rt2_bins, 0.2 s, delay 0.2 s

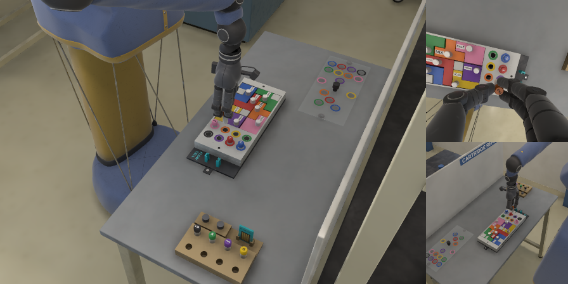R 607 -131 999, 3 -7 -100, 35 -94 7, 4, tips 0 -15 177, 15 9 177, -15 15 179. Base. Camera 1201 -902 1916, -43 52 -74, 76 65 1

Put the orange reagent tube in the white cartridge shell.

0 128 128 113 128 128 128 255 128 128 128 128 128 128 128 128 128 128 128 128
